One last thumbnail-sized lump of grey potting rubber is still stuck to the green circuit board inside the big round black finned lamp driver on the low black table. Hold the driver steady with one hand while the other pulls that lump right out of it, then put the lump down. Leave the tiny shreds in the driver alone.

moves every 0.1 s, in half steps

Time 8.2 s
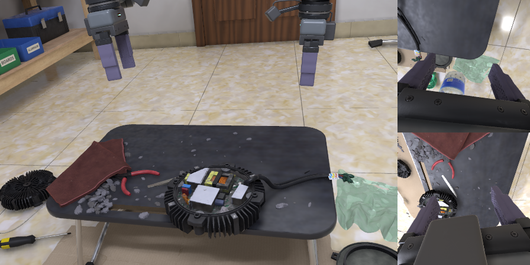C528 R451560438508599491510508599094e436527531 L553576445492600495526507596094e549528536

hold
R501500496498498501500
R506500481493486505500
R516500456487464511500
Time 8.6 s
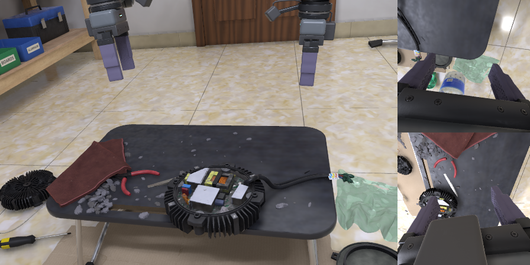C528 R452560435506599488501512599094e436527530 L553576445492600495526507596094e549528536

R528498430478442516500
R542496410472422523500
R558496401467406527500
R572496400466392529500
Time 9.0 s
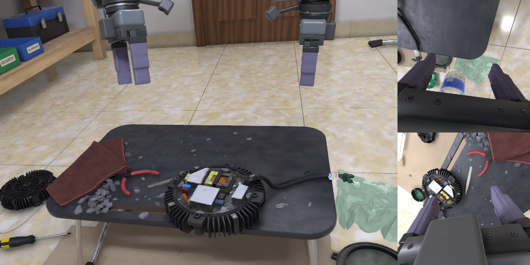C528 R463560415502595469439526575094e433524518 L553576445492600495526507596094e549528536

R581500411469382532500e477470425
R582506432473378531500e474464422
R575514454479382529500e476460428
R559520475486390526500e479460435
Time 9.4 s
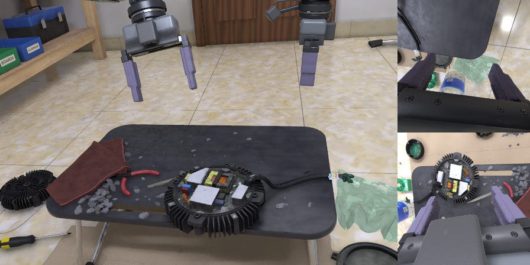C528 R478561402512590458401515504094e427516502 L553576445492600495526507596094e549528536

R540522494491404522500e482462443
R525522506497420516500e484466455
R510518511500440511500e490472465
R501510510500462506500e493482479
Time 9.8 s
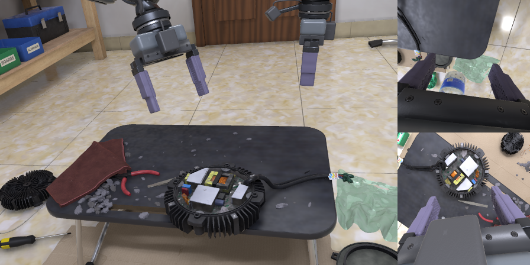C528 R484566402524591465416501445094e424509492 L553576445492600495526507596094e549528536

R499504504501482504500e496490489
hold
R503500501
hold
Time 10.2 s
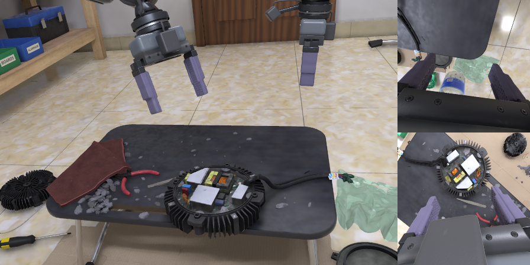C528 R484566403525591468421500439094e423508490 L553576445492600495526507596094e549528536

hold
L492500490496520499500
L486498478491542499500
L478496468489558498500
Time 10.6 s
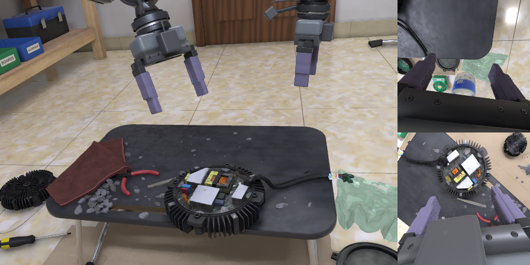C528 R484566403525591468421500439094e423508490 L552576443491599493541510591094e547528535

L473496461486572497500
L472494457485580495500
L471494455483582493500
L471496455482582492500
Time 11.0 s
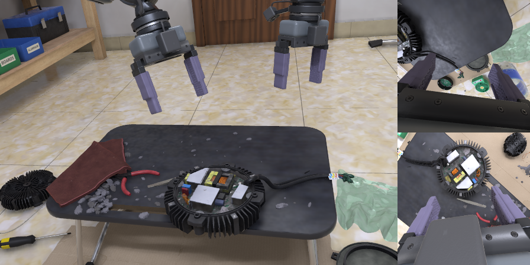C528 R484566403525591468421500439094e423508490 L545575432489599487589516544094e542528530

L469496456481582490500
L469494456481584490500
L472494457481582488500
L471494455480582486500
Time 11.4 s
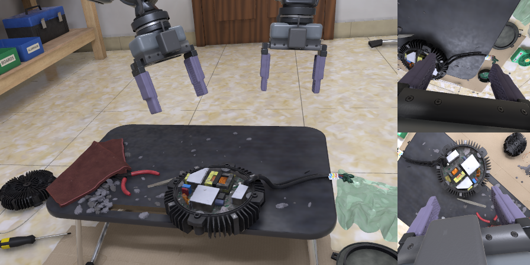C528 R484566403525591468421500439094e423508490 L538574423488597480598508480094e540528524

L471494455480582486500
L471494455479580484500
L471494455479580482500
L471494455479580482500
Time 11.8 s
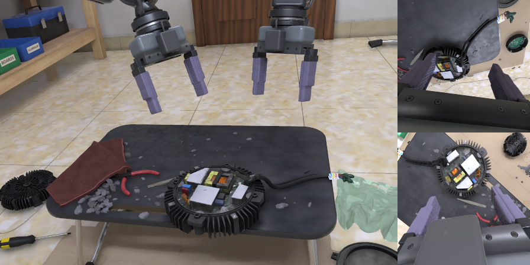C528 R484566403525591468421500439094e423508490 L532573414486596474572492431094e541528517

L471494455478580480500
L471494455477580478500
L471494455479580476500
L471494455479578476500
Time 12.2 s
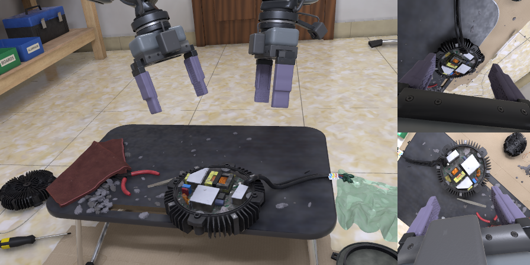C528 R484566403525591468421500439094e423508490 L524571403484593467508468405094e548527508

L471494455476578475500
L471494455475576473500
L471494455477576472500
L471494455477576472500
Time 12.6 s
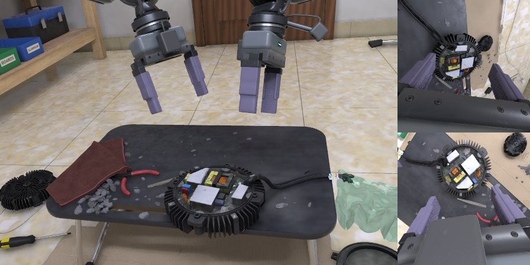C528 R484566403525591468421500439094e423508490 L519571394482591462454458422094e561523495

L470492453477576470500
L471492455476574468500e539462442
L469492456473574467500e529462445
L467494456473574465500
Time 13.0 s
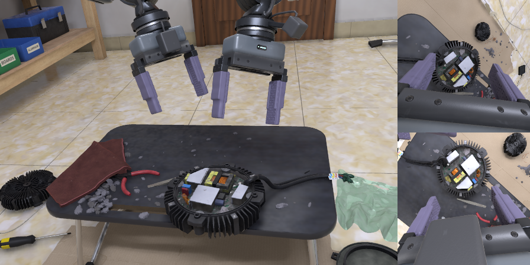C528 R484566403525591468421500439094e423508490 L512569384480587456411465470094e570515481

L470494458475572465500
L474492458477566466500
L476494462478560468500
L479496471482548474500
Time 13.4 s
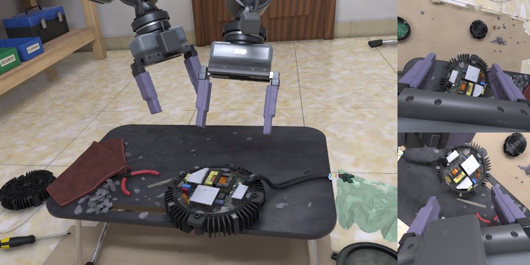C528 R484566403525591468421500439094e423508490 L505568374479584450404493528094e572505469

L484496480487534481500
L492498490492518490500
hold
L501500502500500500500
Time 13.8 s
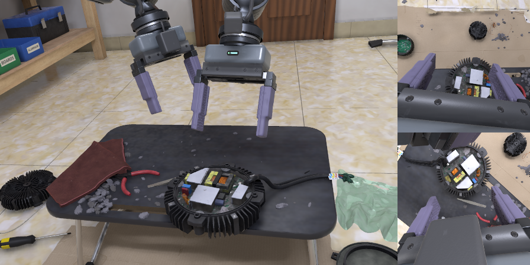C528 R484566403525591468421500439094e423508490 L504568372478583448408500540094e572502465

hold
R500502500 L500502500
R500510500e500508500 L500510500e497514503
R500524500e500524500 L500522500e497528503
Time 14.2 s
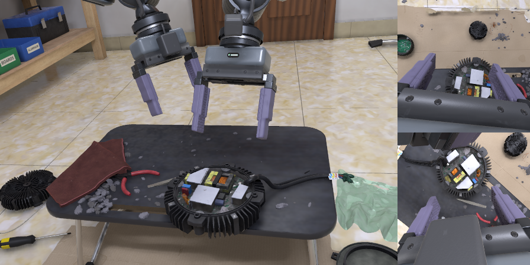C528 R484567403525591468421500439094e423508490 L504568372478583448408500540094e571503466

R498538501e500538500 L501538502e498538501
R500548500e500542500 L498548501e497542499
R500550500e500542500 L498550501e497542499
R500544500e498542501 L500544500e498542501
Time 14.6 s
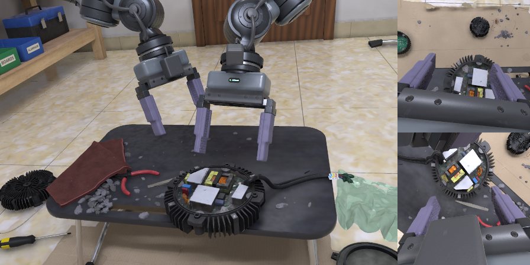C528 R484577403525591468421500439094e423517490 L504578373478583449408500539094e571512466

R500542500e498542501 L502542499e500542500
R500540500e500542500 L500542500e500542500
R500540500e500542500 L500540500e500542500
R500536500e500540500 L500536500e500540500
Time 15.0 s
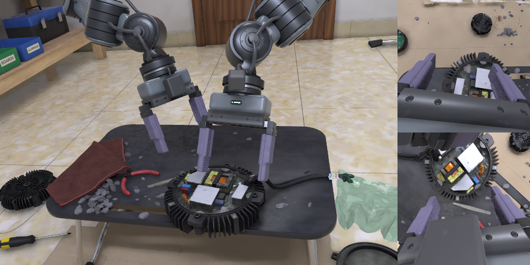C528 R484587403525591468421500439094e423526490 L504588372478583449408500539094e571522466

R500524500e502538499 L500524500e502536499
R500510500
L499500498
hold
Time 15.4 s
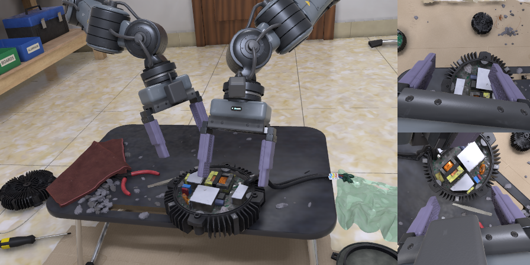C528 R484590403525591468421500439094e423531490 L504591372478583448408500539094e571526466

hold
hold
R504516499500500500460 L504514499500500500470
R508534497500500500460 L507528495
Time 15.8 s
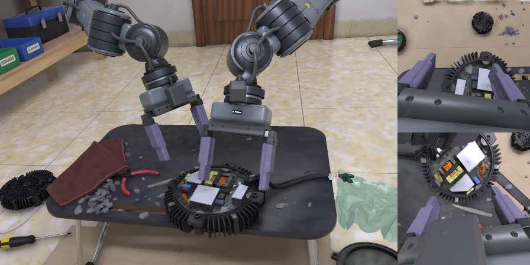C528 R484591403525591468421500439094e424531490 L504592372478583448408500539094e571526466

R509544497500500500460 L508534493
R507548495500500500460 L506534494500502500500
R503544497500502500468 L503532497
R502534499 L501526497
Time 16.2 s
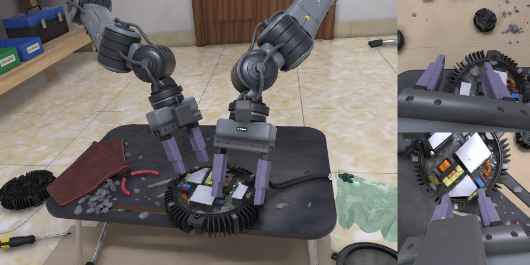C528 R486602402524592468420500440041e426531490 L505600371478583449408500540064e569527465

R501518502 L502514499
hold
R500500500
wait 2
L500502500
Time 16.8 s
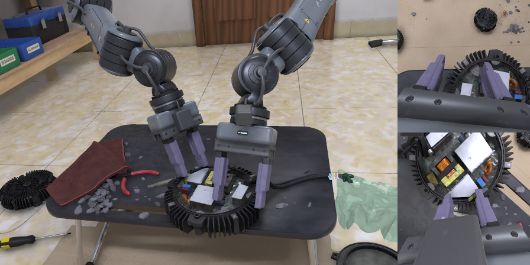C528 R486603402524591468420500440040e426531490 L506601371478583449408500540064e568527465

hold
hold
hold
R500504500
R499512503
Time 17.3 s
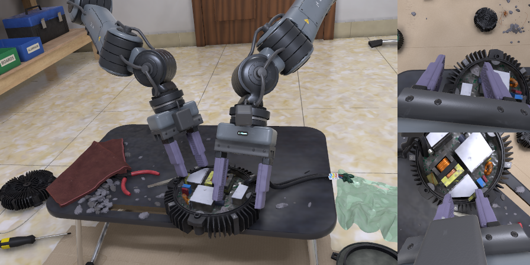C528 R486603402524591468420500440040e426531490 L506601371478583449408500540064e568527465

R499516503500498500500
R498516505
R498518505
hold
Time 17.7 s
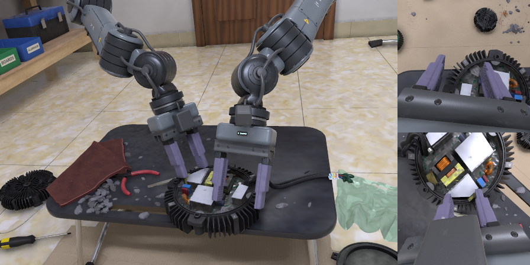C528 R486604402524591467421499439040e426531490 L505601370478583449408500540064e568527465

R499516504 L501500502
hold
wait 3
L499504503
L499508503
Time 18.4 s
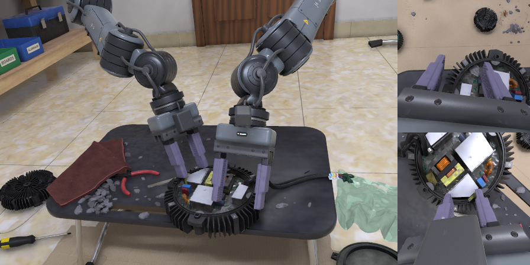C528 R486604402524591467421499439040e426531490 L505602371478583449408500540064e568527465

R499514503 L499510503
L499508503
L496508501
L496510501
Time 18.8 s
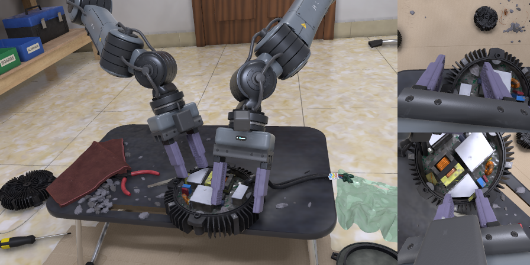C528 R486604402524591467421499439040e426531490 L505604371478583449408500540064e567527466

L496510501
L499510503
L500510500
L502510499
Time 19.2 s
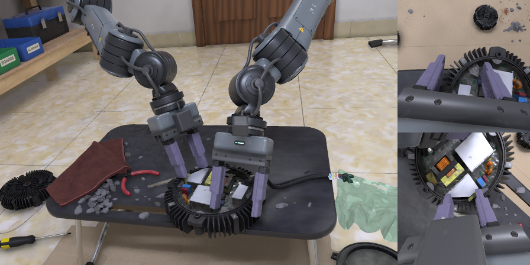C528 R486604402524591467421499439040e426531490 L504606371478583449408500540064e566527466

hold
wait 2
L501502502500500500483
hold
hold
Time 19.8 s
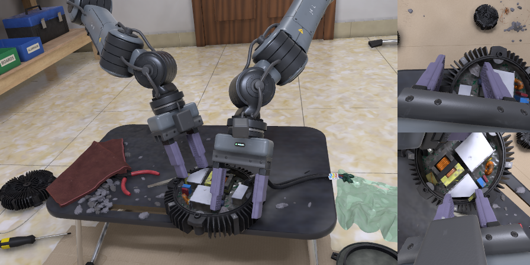C528 R486604402524591467421499439040e426531490 L504607371478583449408500540064e565528466

L502502499
hold
R499514504 L511512507
hold
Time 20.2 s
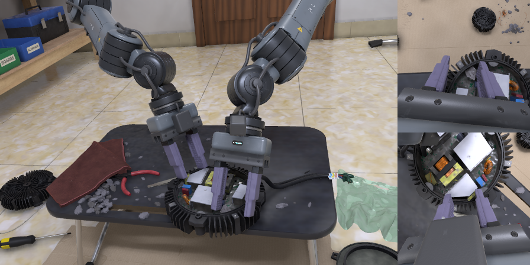C528 R485604402525591468421499439040e426531490 L503605370477582448409500541048e566527465

hold
hold
L504502505500500500500
hold
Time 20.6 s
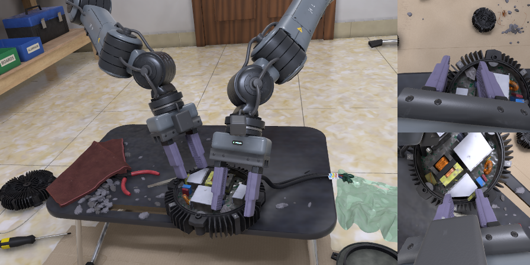C528 R485604402525591468421500439040e426531490 L503605370477582448409500541048e566527465

R502514506 L505502502
hold
L503500503500500500500
hold
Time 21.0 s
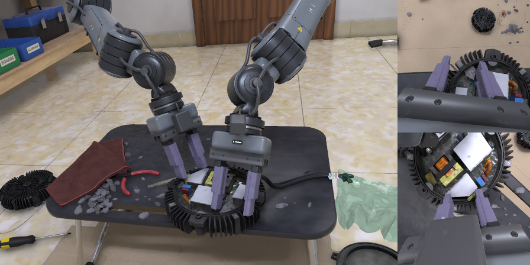C528 R485604402525591467421499439040e426531490 L503605370476582448409500541047e566527465

hold
hold
hold
L510508503502496499519
L517512505504494499500
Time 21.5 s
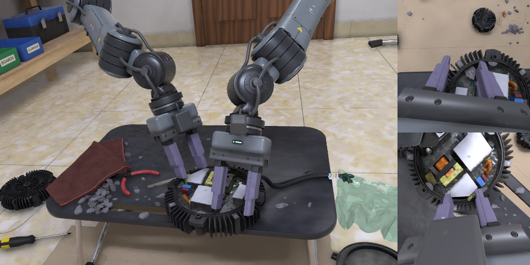C528 R485604402525591467421500439040e426531490 L503605370477582448408499540047e566527466

L517514505
R500516506 L517514505503498497500
hold
hold
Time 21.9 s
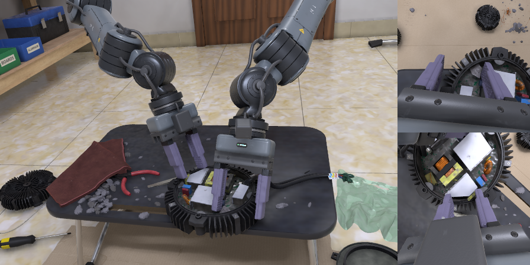C528 R485604402525591467421500439040e426531490 L505607371478583449408500538066e565527465

R502514506
L501500504
L501500504
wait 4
L503502503
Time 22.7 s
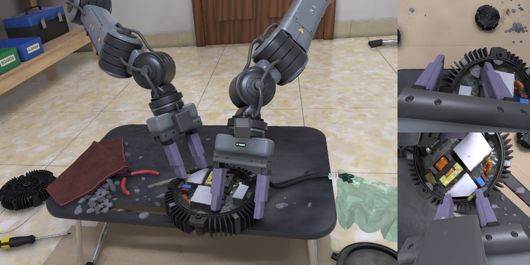C528 R485604402525591467421500439040e426531490 L505607371478583449408500538066e566527466

L504502505
hold
hold
hold
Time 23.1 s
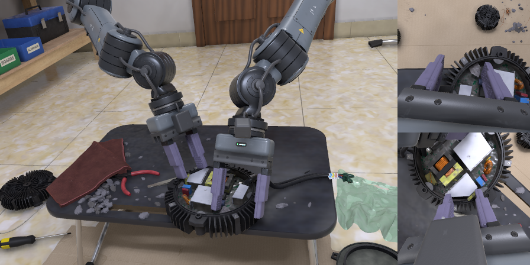C528 R485604402525591467421499439040e426531490 L505607371478583449408500538066e566528466

L504500501498500501500
L509500501496500501500
L510500503496498501500
L509500501496496501500
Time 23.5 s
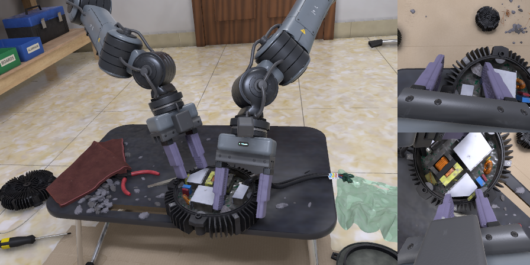C528 R485604402525591467421500439040e426531490 L506607371478582447408500538066e567528467

L513500500
L516500498
L518500498503498497500
L521502499507498495500
